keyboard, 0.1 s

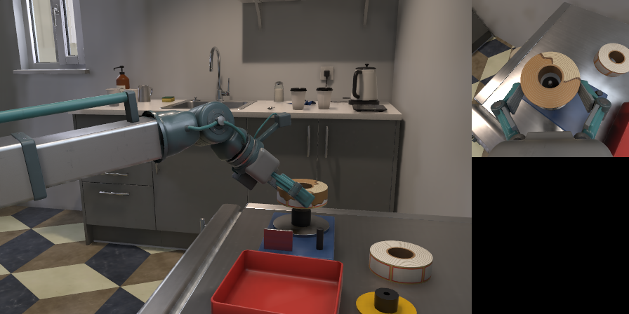R 111 257 772, 71 65 29, 37 0 -93, 93. Camera 346, 0 23 97, 100 1 0

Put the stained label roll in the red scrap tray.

> a2 r9 s9 e1 x9
